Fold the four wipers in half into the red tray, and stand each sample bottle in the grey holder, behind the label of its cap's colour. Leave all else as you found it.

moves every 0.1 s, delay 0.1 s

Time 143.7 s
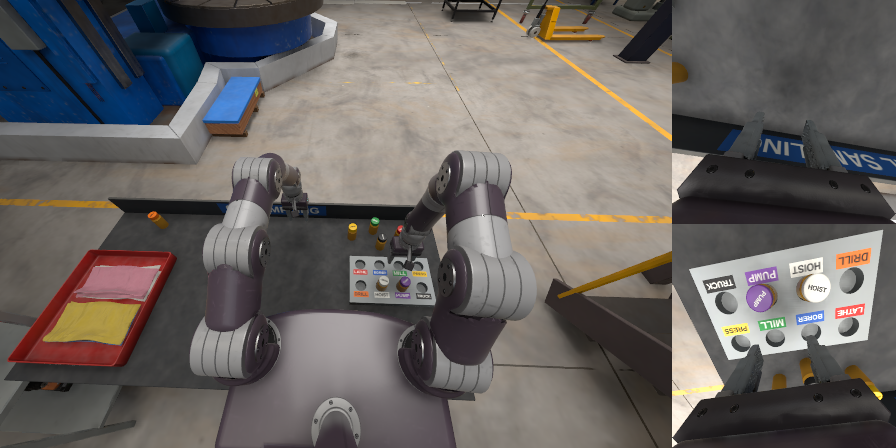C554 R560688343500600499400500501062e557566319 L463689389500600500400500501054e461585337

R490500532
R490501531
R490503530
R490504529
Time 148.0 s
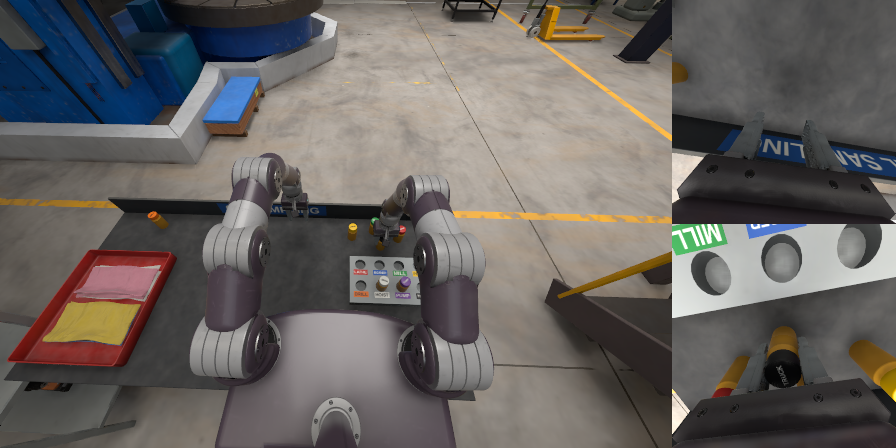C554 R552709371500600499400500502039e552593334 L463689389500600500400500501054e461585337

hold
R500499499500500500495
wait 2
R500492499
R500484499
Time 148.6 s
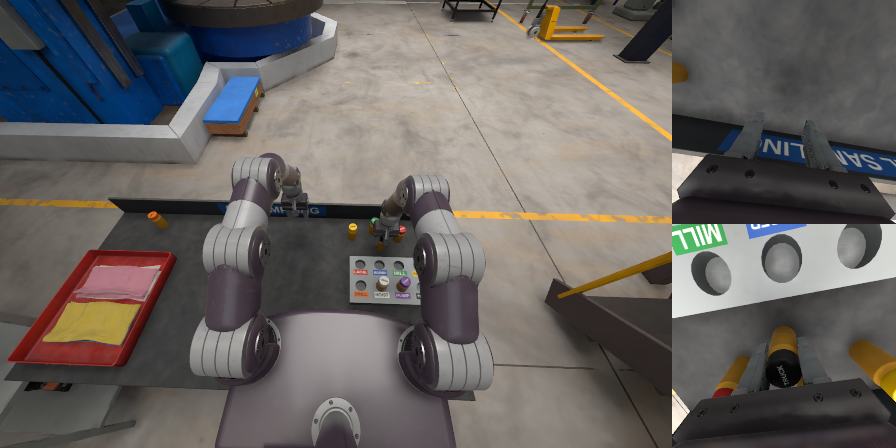C554 R552708371500600499400500502038e551592333 L463689389500600500400500501054e461585337

R500477499
R500472498
R503469495500499500500
R506469492
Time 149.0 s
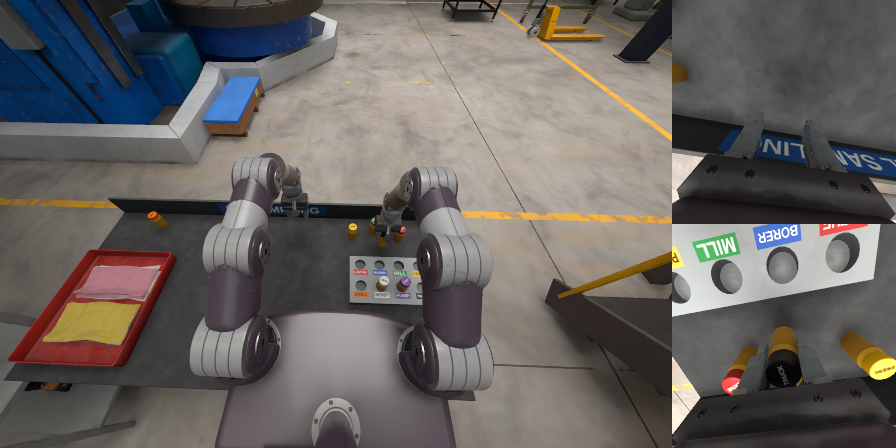C554 R553697370500600500400500501038e552582330 L463689389500600500400500501054e461585337

R509476487
R512486483
R517493481
R521495480
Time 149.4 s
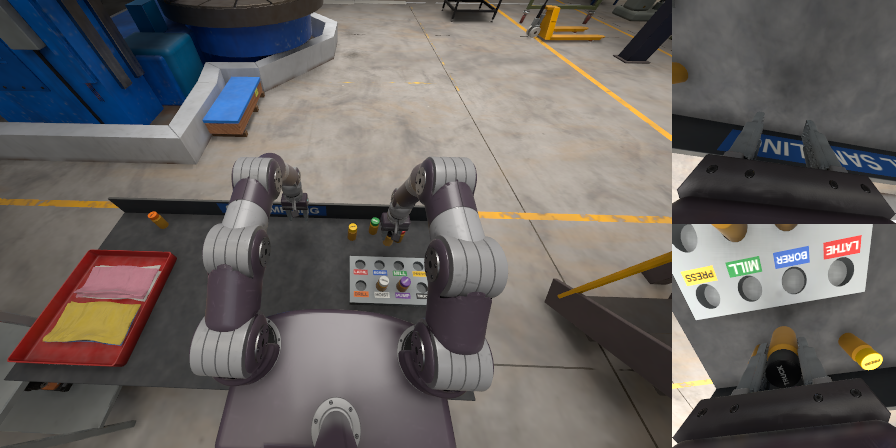C554 R558690364500600500400500501038e555574326 L463689389500600500400500501054e461585337

R524496477
R526496475
R525497474
R524498473
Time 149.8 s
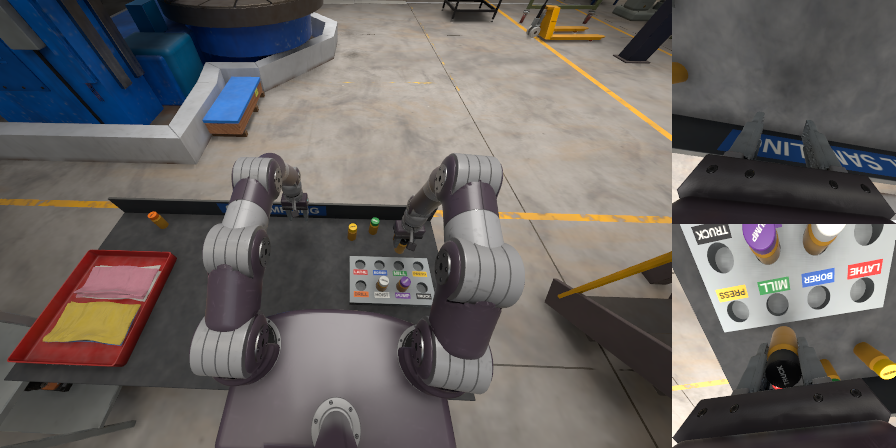C554 R568689354500600500400500501038e562570321 L463689389500600500400500501054e461585337

R522498473
R519498472
R516500470
R514501468
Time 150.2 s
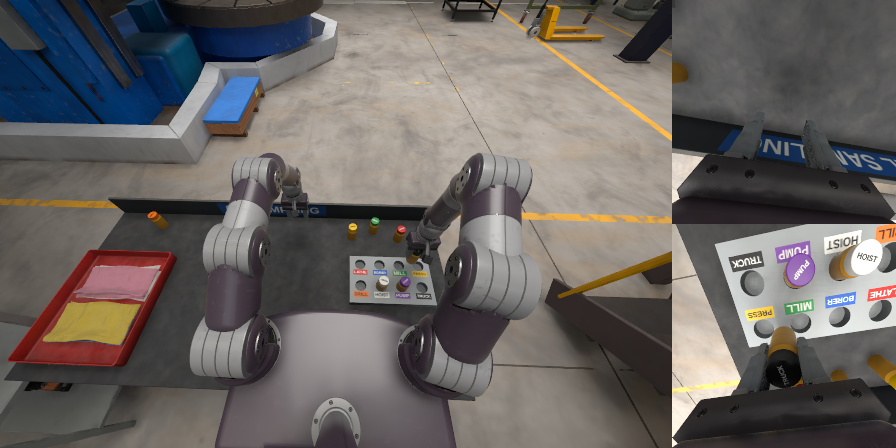C554 R578689340500600500400500501038e569567317 L463689389500600500400500501054e461585337

R512501467
R511501467
R510503470
R510505475
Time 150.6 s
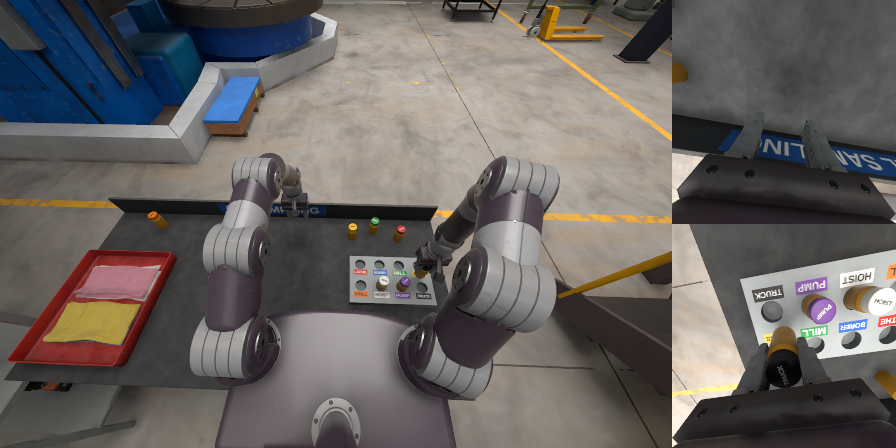C554 R582690329500600500400500501038e575565312 L463689389500600500400500501054e461585338

R509512481
R508518487
R504520492
R502516497
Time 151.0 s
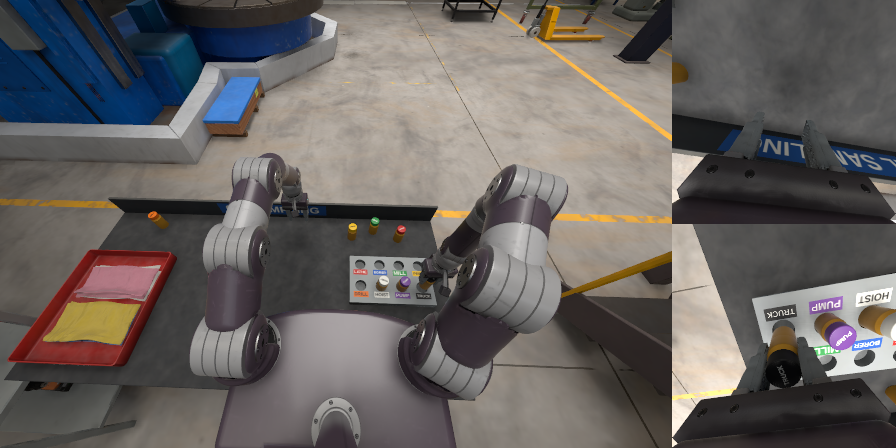C554 R585697323500600499400500501038e580571313 L463689389500600500400500501054e461585338

R500508499
R499501499
hold
hold
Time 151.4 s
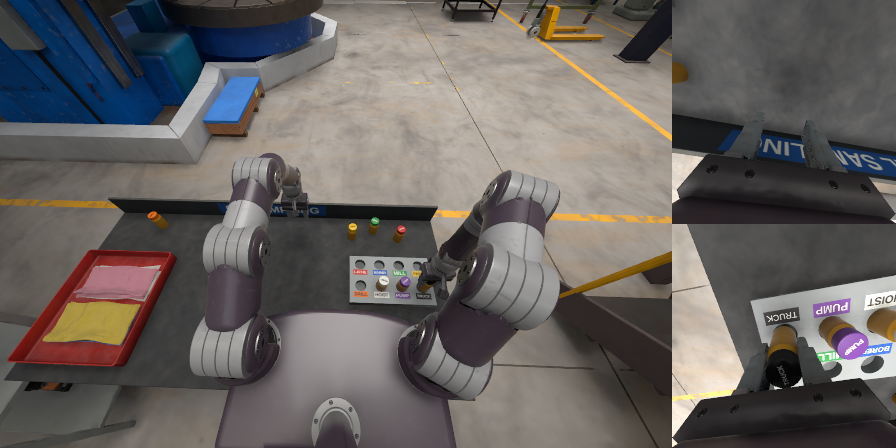C554 R586700322500600499400500501038e580573313 L463689389500600500400500501054e461585338

hold
R499500499
R498501499
R498502499
R499502499
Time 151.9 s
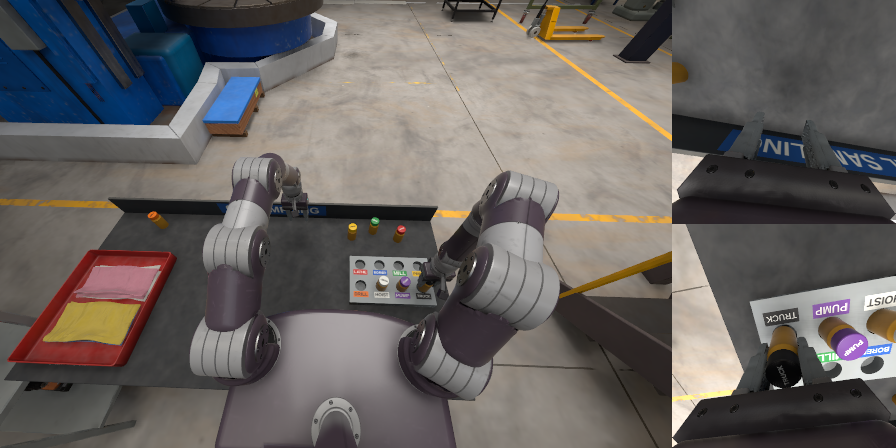C554 R585700322500600499400500501038e580574313 L463689389500600500400500501054e461585337

R499503499
R499503499
R500503499
R500503500
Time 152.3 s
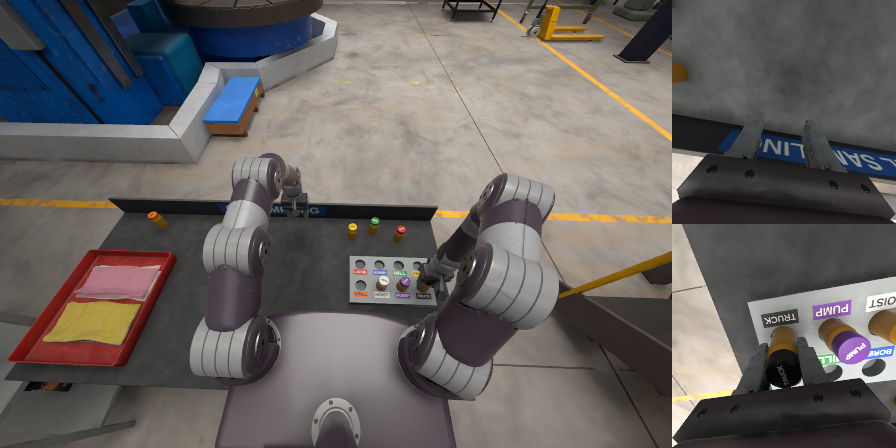C554 R585702322500600499400500501038e580576314 L463689389500600500400500501054e461585337

R499504499
R499504499
R500503499
R500503499
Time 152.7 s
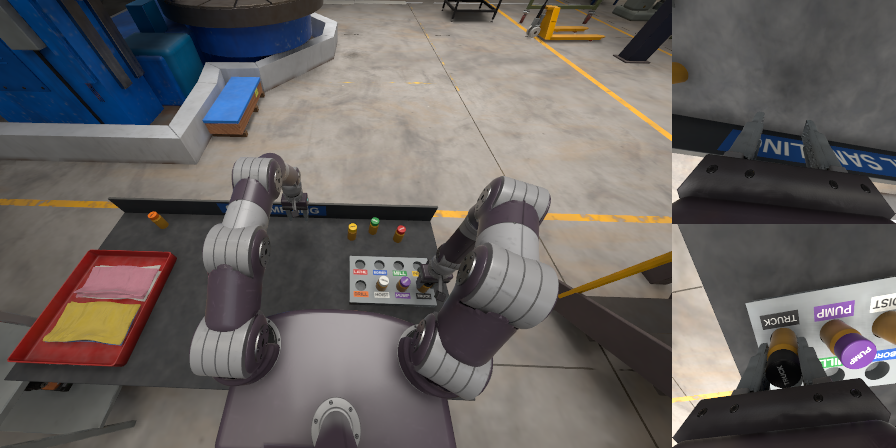C554 R585704322500600499400500501038e580578314 L463689389500600500400500501054e461585337

R499504499
R499504499
R500503499
R500503499
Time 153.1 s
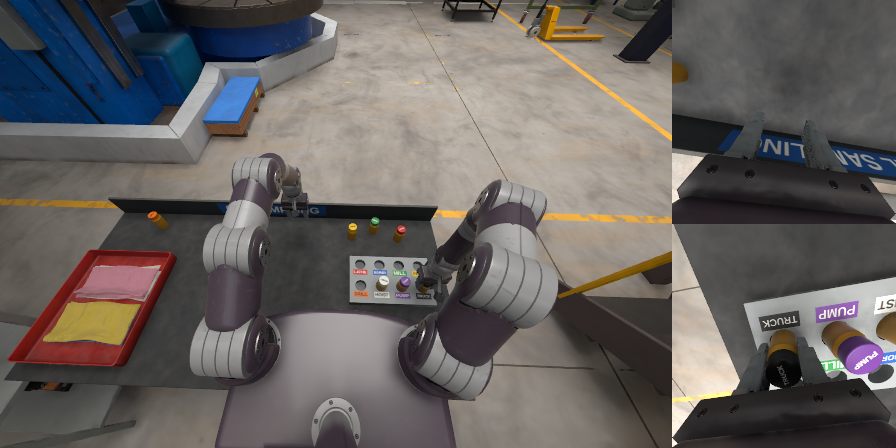C554 R585706322500600499400500501038e580580314 L463689389500600500400500501054e461585337

R499504499
R499503499e510502519
R500499499
hold
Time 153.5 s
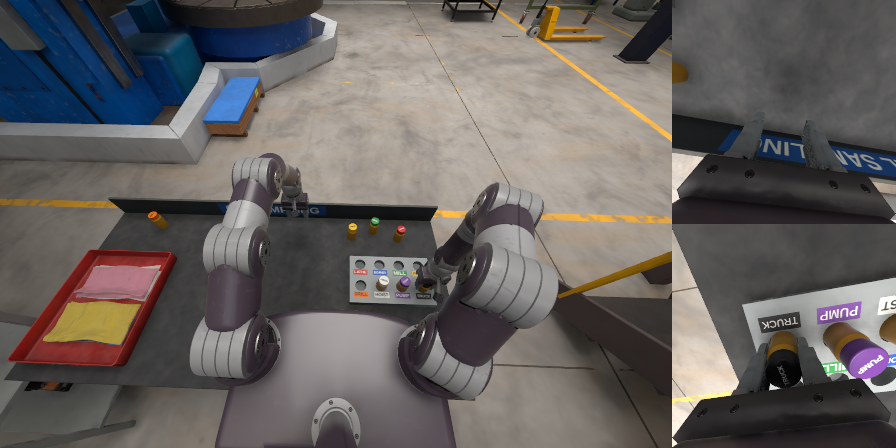C554 R585707323500600499400500501038e580581314 L463689389500600500400500501054e461585338

hold
hold
hold
hold
R499499500500500500524
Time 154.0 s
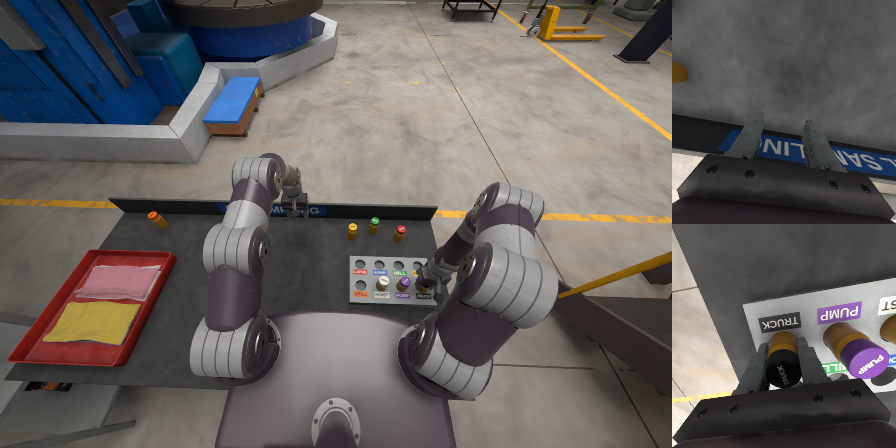C554 R585707322500600499400500501038e580581314 L463689389500600500400500501054e461585338

hold
hold
hold
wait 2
R500492498
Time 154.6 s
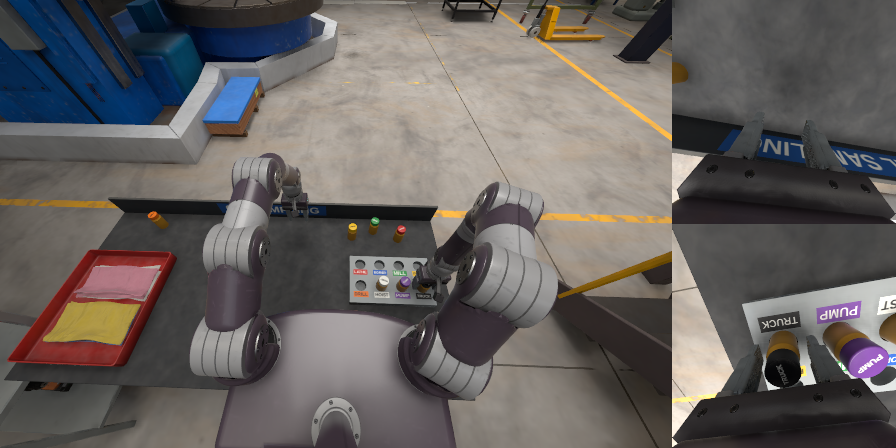C554 R585707323500600499400500501062e580581314 L463689389500600500400500501054e461585338

R500483498500501500500
R500475498
R500471500
R499469506
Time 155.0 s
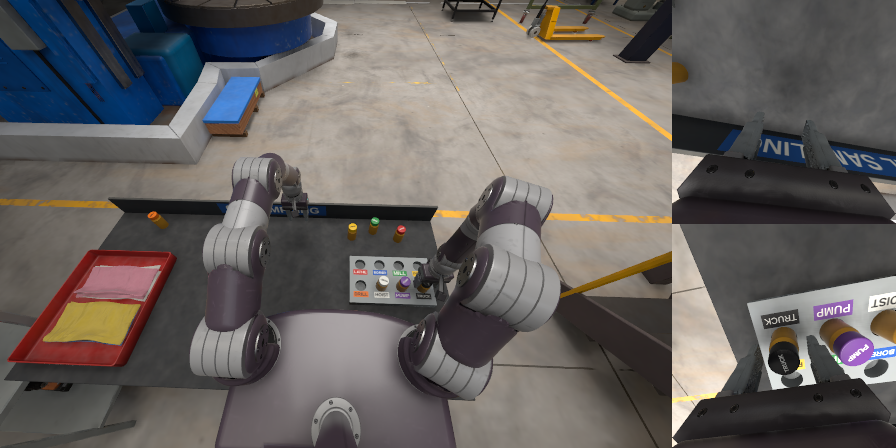C554 R585698322500600499400500502062e579572311 L463689389500600500400500501054e461585338

R497471512
R495481518e492486506 Le500501499
R494490524
R493495530
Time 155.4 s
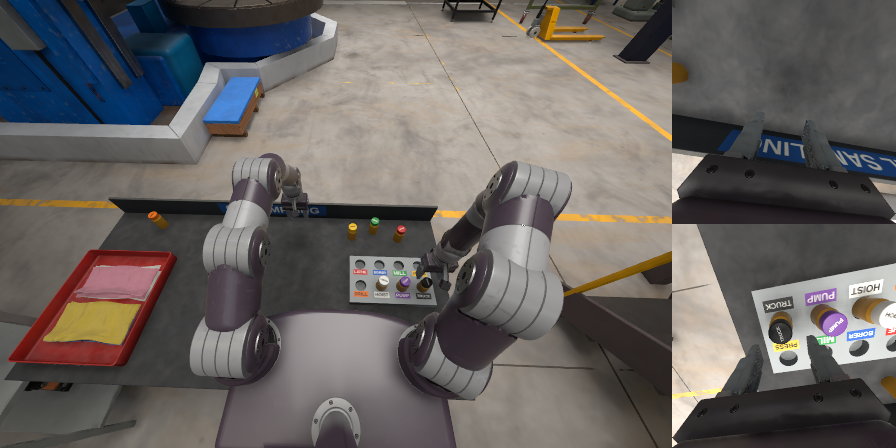C554 R584690330500600499400500502062e575566313 L463690389500600500400500501054e461586338

R492496534
R491497536
R491497537
R491498536
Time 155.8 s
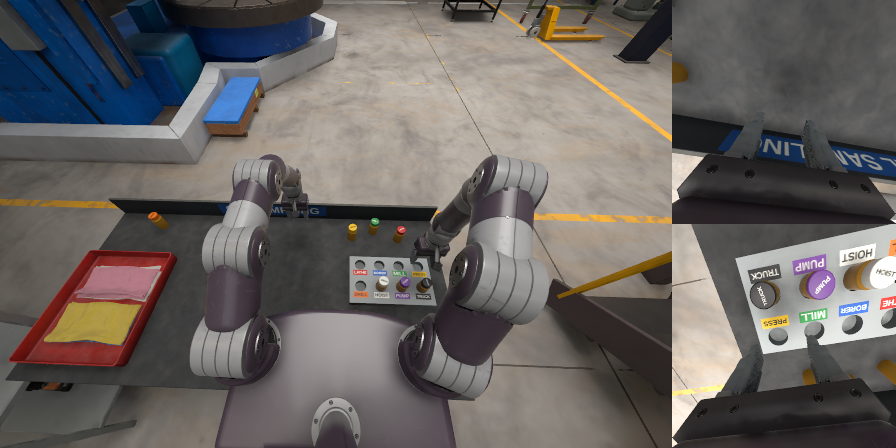C554 R580689346500600499400500502062e570569318 L463690389500600500400500501054e461586337

R492498536
R492499535
R493501533
R493502533
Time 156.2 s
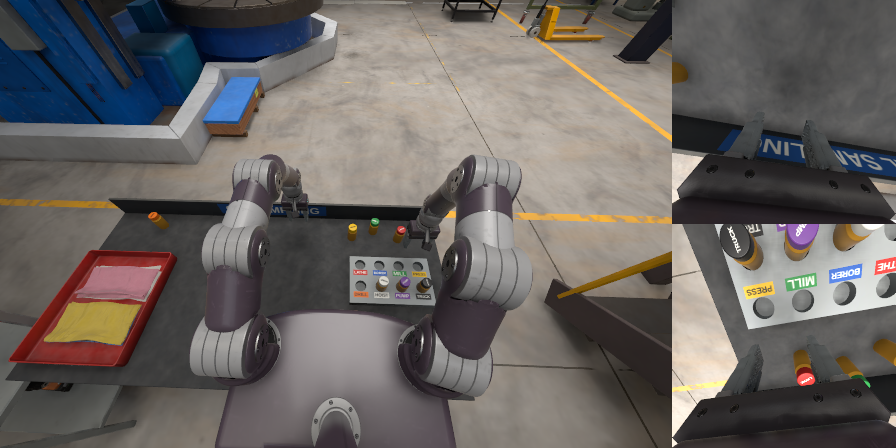C554 R577689360500600498400500502062e567574324 L463690389500600500400500501054e461586337

R492503532
R493503530
R494504528
R495504523
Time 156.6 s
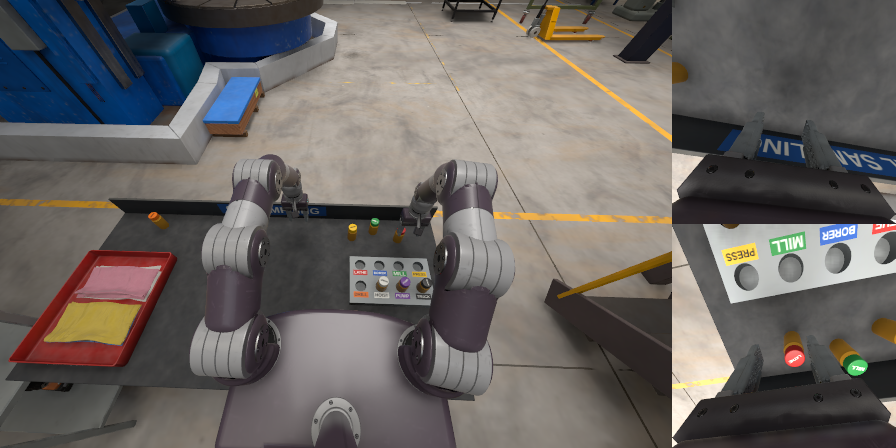C554 R574691375500600499400500502062e565582330 L463690389500600500400500501054e461586337

R496503516
R497501508
hold
R500499499
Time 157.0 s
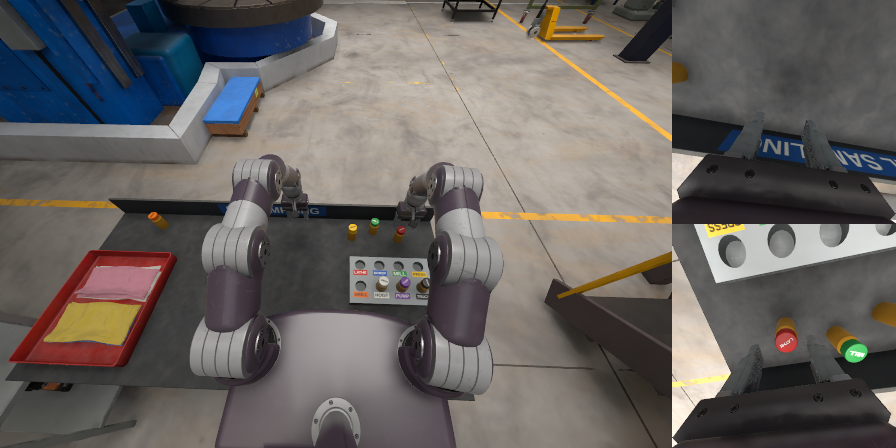C554 R573692380500600499400500502062e564585332 L463690389500600500400500501054e461586337

hold
hold
R499503500
R499508500
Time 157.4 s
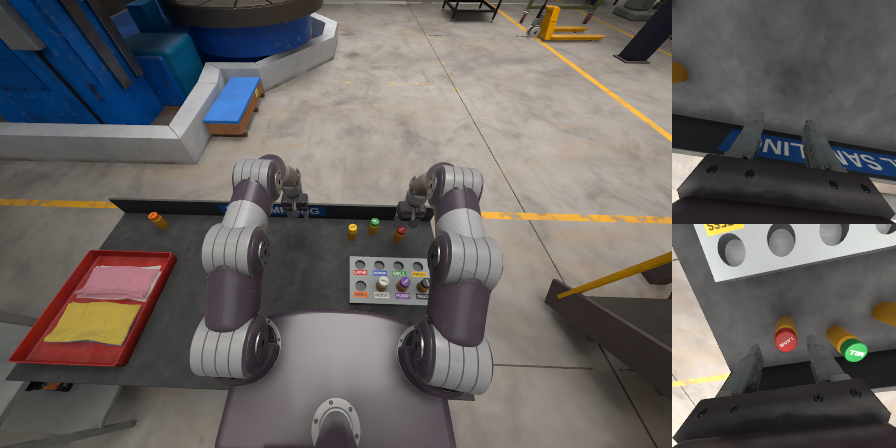C554 R573693380500600499400500502062e564586332 L463690389500600500400500501054e461586337

R499514501
R500518501501500501500
R500519500
R500519499
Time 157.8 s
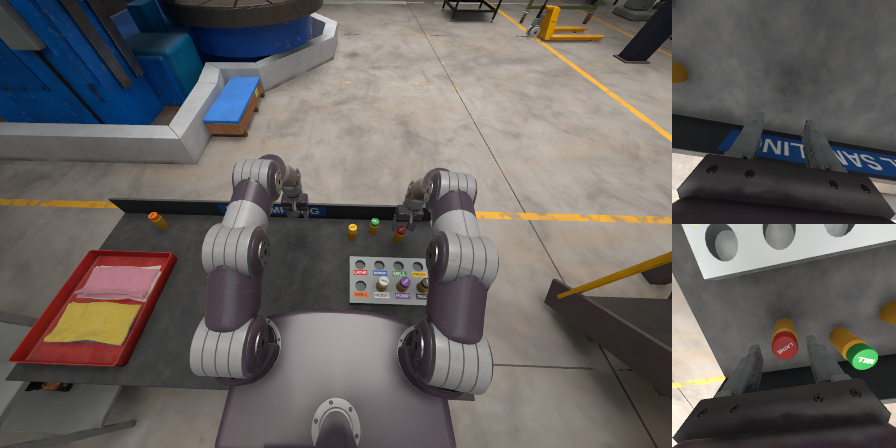C554 R573701381499600499400499502062e564592334 L463690389500600500400500501054e461586337

R499519498
R499519499
R500515499
R500510499
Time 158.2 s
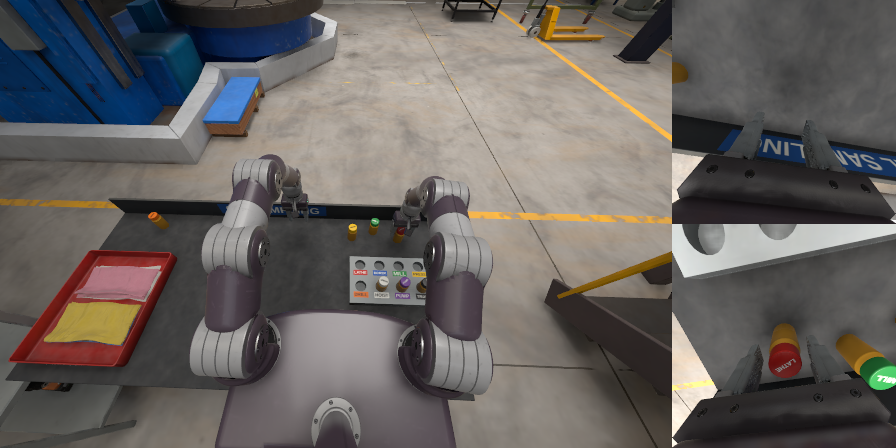C554 R573708381499600499400499502062e565599335 L463690389500600500400500501054e461586337

R500505499
hold
hold
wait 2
R499499499500500500495
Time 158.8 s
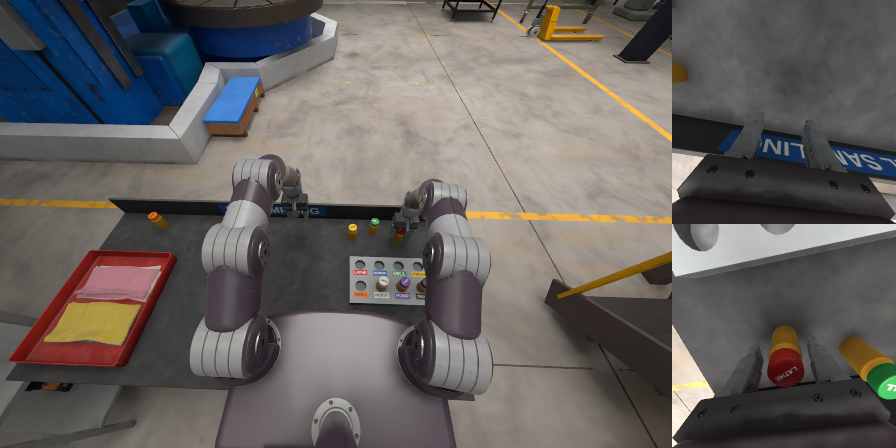C554 R573710381499600500400499502062e565600335 L463690389500600500400500501054e461586337

hold
R500499499500500500495
hold
R500499498500500500495
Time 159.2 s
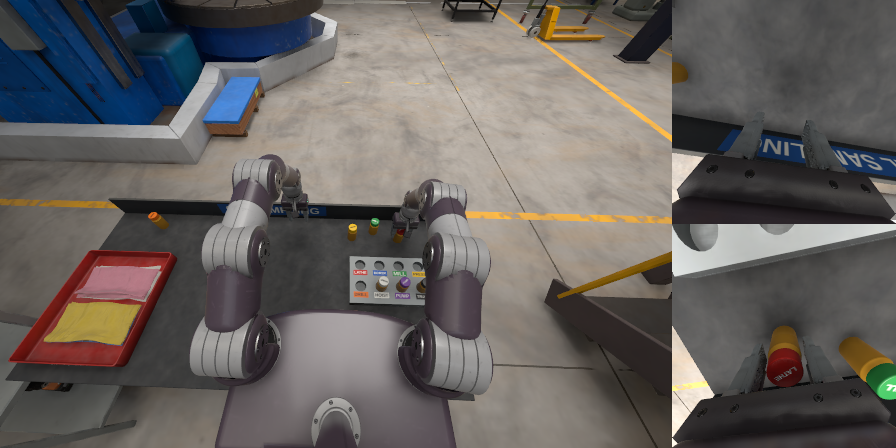C554 R573710381499600500400499502052e565601335 L463690389500600500400500501054e461586337

hold
R500499499500500500495
hold
R500499499500500499495
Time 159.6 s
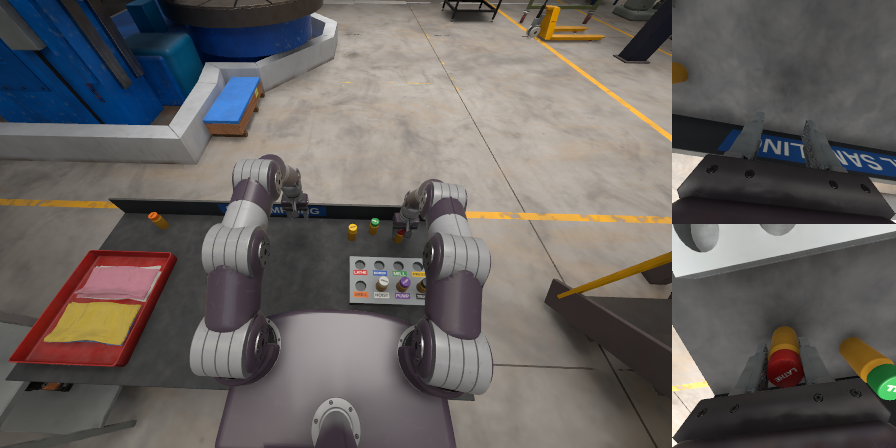C554 R573710381499600499400499502042e565601335 L463690389500600500400500501054e461586337

hold
R499499499500500500495
hold
R500499499501500500495
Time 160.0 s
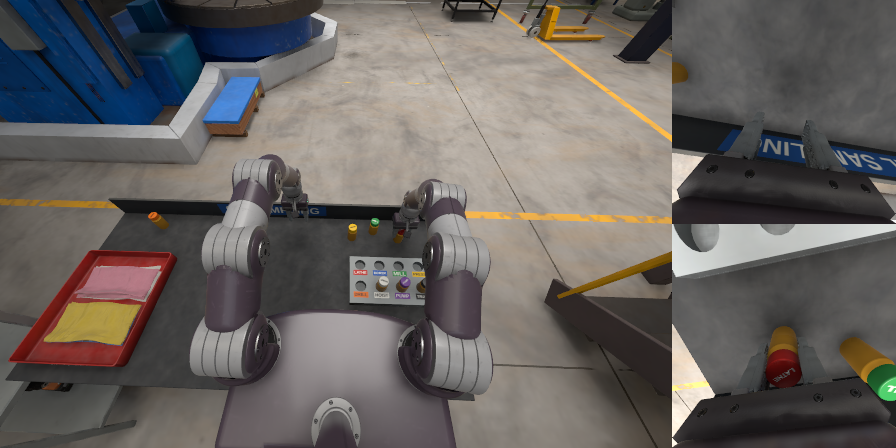C554 R572710381500600499400500502038e564601335 L463690389500600500400500501054e461586337

hold
hold
R500491499499499500500
R499483499
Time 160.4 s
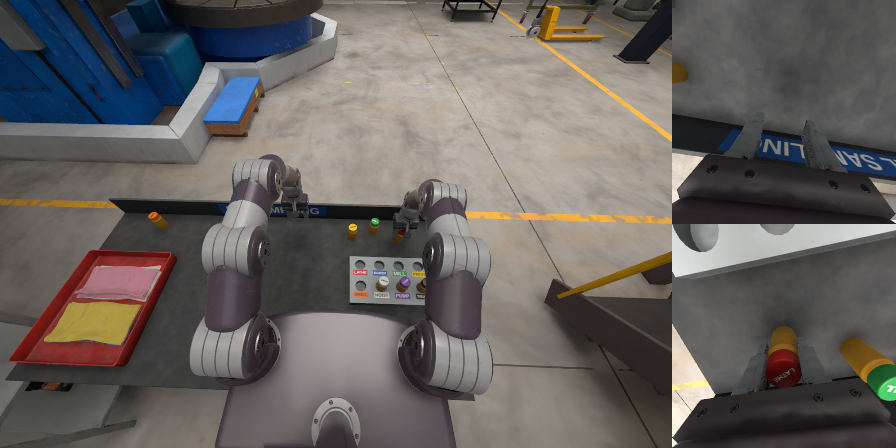C554 R573709380500600499400500501038e564599335 L463690389500600500400500501054e461586337

R498475498
R495472495
R490474491
R485480488
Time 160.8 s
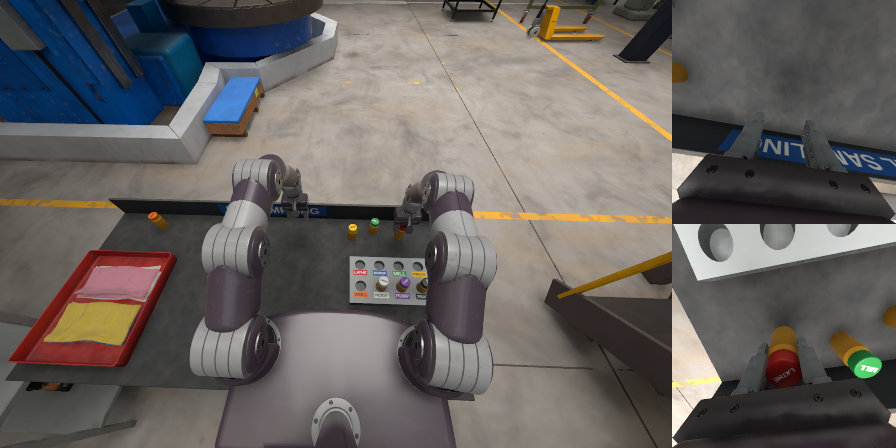C554 R570698379500600500400500501038e563589333 L463690389500600500400500501054e461586337

R481487484
R477491482
R474494479
R471496477
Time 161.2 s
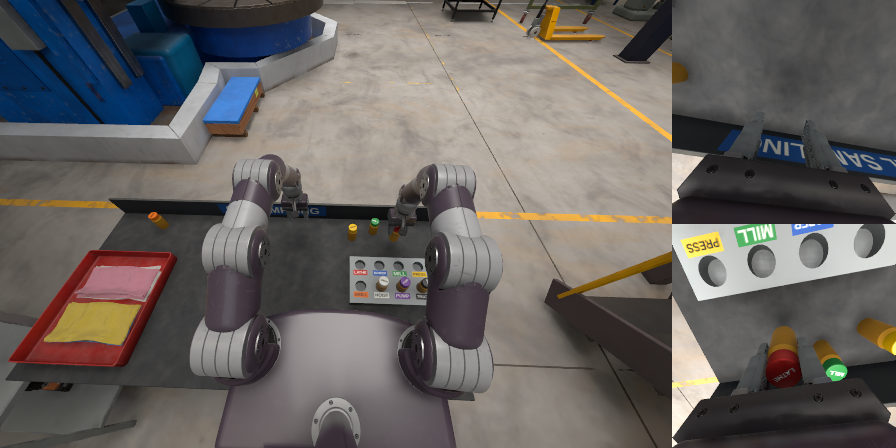C554 R559694370500600499400500501038e557581330 L463690389500600500400500501054e461586337

R471497477
R471498477
R472499478
R473499478
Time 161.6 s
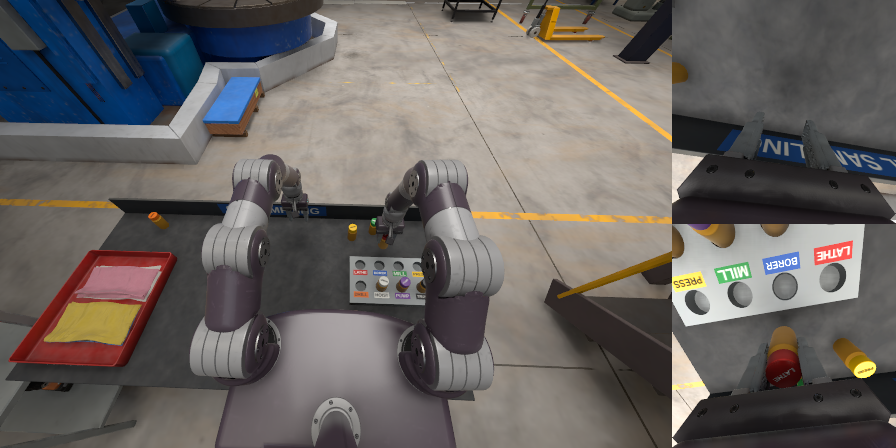C554 R549694362500600499400500501038e549577326 L463690389500600500400500501054e461586337

R473500478
R473500479
R474502479
R475503479
